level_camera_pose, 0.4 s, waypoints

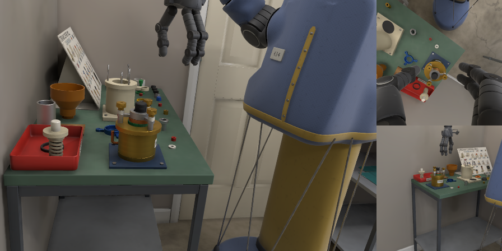R -18 107 880, 0 100 0, 69 0 -73, 89, tips 0 -57 177, 15 55 178, -15 55 178. Camera 400, 4 33 94, 99 -13 0
R496527470500600500569500427089t500500500i500500500m500500500

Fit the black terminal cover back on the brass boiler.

done
